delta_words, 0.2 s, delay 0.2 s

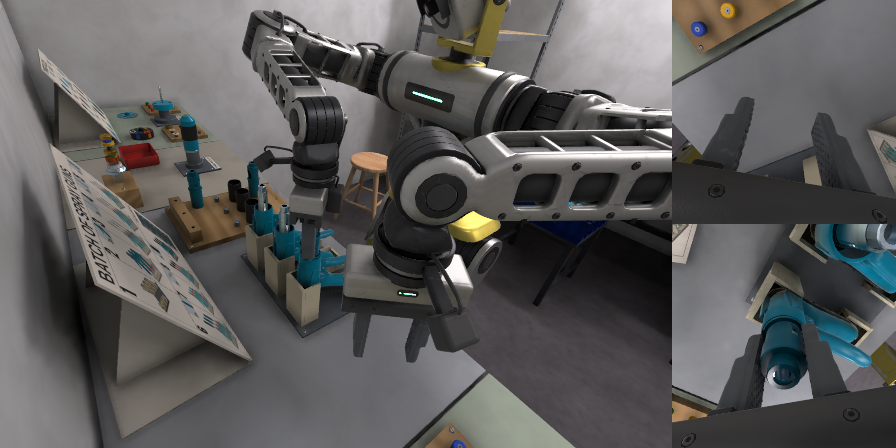R -14 344 447, 0 100 -1, 14 1 99, 29. L 81 313 232, 0 100 0, -100 0 6, 48. Base. Camera 497, 5 56 83, 100 -8 0

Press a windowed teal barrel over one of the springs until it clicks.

R left 1 up 1 away 1 tipaway 1 open 21 L left 1 near 1 tipaway 0 B500500500
